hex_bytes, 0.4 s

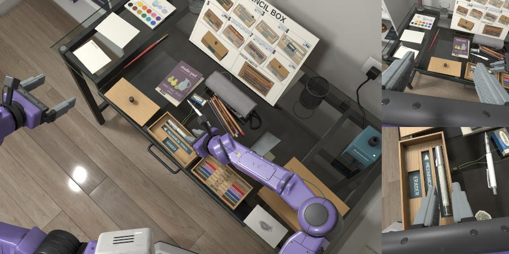R 15 1251 477, -46 75 48, 72 0 70, 23. L -341 907 468, 48 52 71, 80 7 -59, 94. Base. Camera 2058, 1 93 38, 100 -1 0

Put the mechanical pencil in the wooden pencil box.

8E5B4A8F376495D890B7D800800800800800800000800800800
